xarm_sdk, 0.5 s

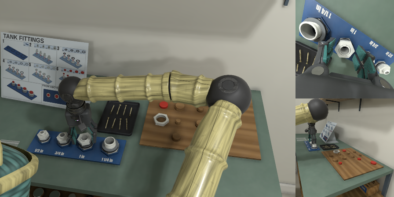R 598 79 64, 0 0 -100, -22 98 0, 63. Base. Camera -39 -262 869, 73 11 -67, 14 -99 -1
arm.set_servo_cartesian([598.0, 79.0, 63.5, 180.0, 0.2, -167.6])
arm.set_gripper_position(477)
base.move(0.0, 0.0, 0.0)

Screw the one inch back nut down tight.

arm.set_servo_cartesian([598.5, 79.0, 63.1, 180.2, 0.4, -125.5])
arm.set_gripper_position(333)
base.move(0.1, 0.0, 0.0)
